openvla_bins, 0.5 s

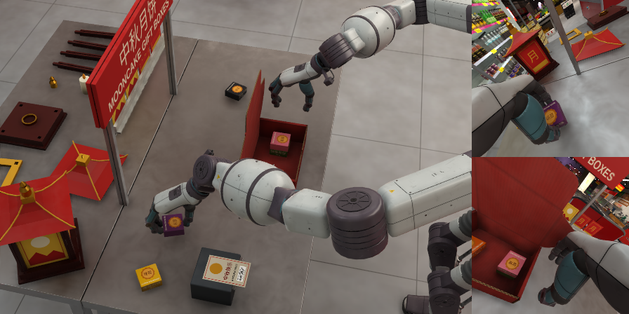R 181 -173 1954, 0 68 74, -96 -21 19, 75, tips 22 10 153, 30 105 154, 5 105 155. L -177 186 1698, -2 68 73, 99 -11 12, 53, tips 21 -22 153, 30 -96 155, 6 -96 154. Base. Camera 2246, 0 -68 -74

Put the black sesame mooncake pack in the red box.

114 82 182 128 139 141 161 128 128 128 128 128 128 128 128 128 215 95 134 128 143 143 83 128 128 128 128 128 128 128 128 128 128 128 128
